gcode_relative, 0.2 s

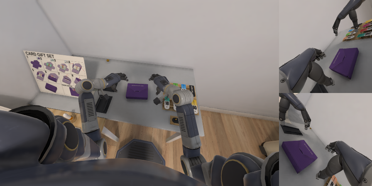R 492 -14 133, 35 24 -91, 74 52 42, 89, tips 15 -5 125, 21 99 125, 4 98 125, -12 99 121, -28 97 106. L 468 199 127, 33 -22 -92, -75 53 -39, 85, tips 15 3 125, 21 -97 126, 4 -97 125, -13 -97 122, -28 -96 106. Base. Head 10 57. Camera 101 13 643, 53 9 -84, 17 -98 0

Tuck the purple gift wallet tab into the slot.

T1 G91 G1 X-2.9 Y-0.8 Z2.6 A0.1 B-0.1 C0.4 S91.6
T2 G91 G1 X-7.2 Y3.8 Z7.2 A-0.9 B-1.1 C4.6 S90.6
T2 M100 (thumb) 0.0 1.0 0.0
T2 M100 (index) 0.0 -1.1 0.0
T2 M100 (ring) 0.0 -1.3 0.0
T2 M100 (little) 0.7 -1.2 -0.4
